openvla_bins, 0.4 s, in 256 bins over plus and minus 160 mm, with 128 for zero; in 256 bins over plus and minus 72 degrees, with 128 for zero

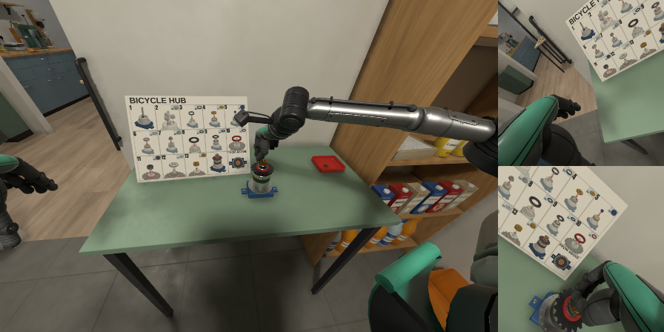R 39 -22 523, -7 79 61, -21 -61 77, 0, tips 24 50 118, 24 54 124, 6 63 127, -10 43 56, -22 42 51. L -367 73 280, -6 79 61, 41 58 -71, 96, tips 15 12 123, 21 -106 124, 4 -106 125, -13 -107 122, -28 -104 102. Base. Camera 444, 6 -79 -61

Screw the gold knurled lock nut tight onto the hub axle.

128 128 128 124 190 176 0 128 129 128 127 127 128 128 127 127 128 128 128 128 128 128 128 128 128 128 128 128 255 128 128 128 128 128 128 128 128 128 128 128 128 128 128 128 128 128 128
